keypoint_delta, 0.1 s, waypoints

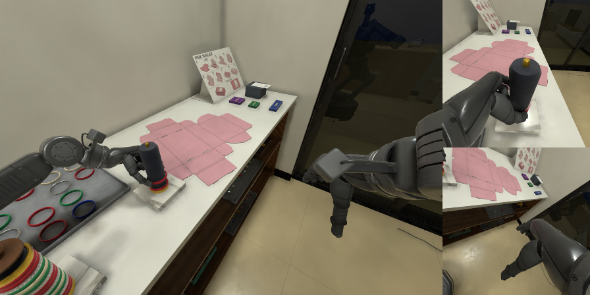R 193 288 215, 0 100 0, 0 0 100, 96, tips 15 -12 123, 21 106 124, 4 106 125, -13 107 122, -28 104 102. L -202 390 386, 61 78 -15, -23 0 -97, 38, tips 16 -11 125, 15 -83 126, 6 -44 68, -10 -41 61, -22 -40 55. Base. Camera 1266, 0 60 80, 100 0 0

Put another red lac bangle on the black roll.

R500500500501500499501499499 L500518500505499514498499486t500496500i500503500m500500500r500500500l500500500 B500500500
